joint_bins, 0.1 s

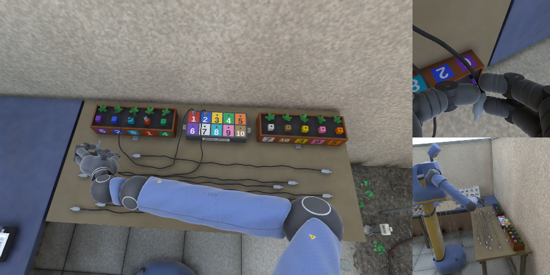R joints 50 32 -92 112 0 -49 24, 702 142 164, 64 52 -57, -9 79 61, 0, tips 0 -13 158, 15 6 158, -15 13 161. Torso joints 926. Base. Camera 423 -278 927, 40 2 -91, 2 -100 -1

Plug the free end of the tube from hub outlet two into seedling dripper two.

119 127 132 128 148 129 132 0 128 128 128 128 128 128 128 128 128 128 128 128 128
